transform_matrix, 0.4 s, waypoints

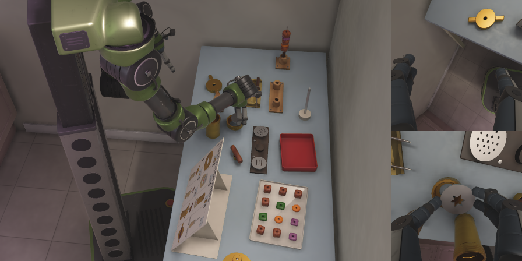R 462 116 822, -1 -2 -100, -1 -100 2, 49, tips 0 -33 145, 12 33 147, -12 34 147. L 229 385 965, 38 30 -88, 8 -95 -29, 126, tips 0 75 145, 12 -74 147, -12 -74 147. Base. Camera 89 -1247 2409, 9 64 -76, 98 -18 -3
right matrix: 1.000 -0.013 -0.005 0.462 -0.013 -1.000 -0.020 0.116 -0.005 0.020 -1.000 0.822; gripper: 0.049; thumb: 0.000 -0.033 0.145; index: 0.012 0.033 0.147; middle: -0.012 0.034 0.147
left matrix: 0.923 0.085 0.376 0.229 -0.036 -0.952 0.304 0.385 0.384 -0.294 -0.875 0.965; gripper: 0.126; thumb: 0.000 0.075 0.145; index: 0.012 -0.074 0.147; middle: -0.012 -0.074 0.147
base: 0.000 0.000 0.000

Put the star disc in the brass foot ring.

right matrix: 0.990 -0.139 -0.002 0.455 -0.139 -0.990 -0.024 0.135 0.002 0.024 -1.000 0.816; gripper: 0.034; thumb: 0.000 -0.027 0.144; index: 0.012 0.027 0.146; middle: -0.012 0.029 0.146
left matrix: 0.922 0.085 0.377 0.229 -0.037 -0.952 0.304 0.385 0.385 -0.295 -0.875 0.965
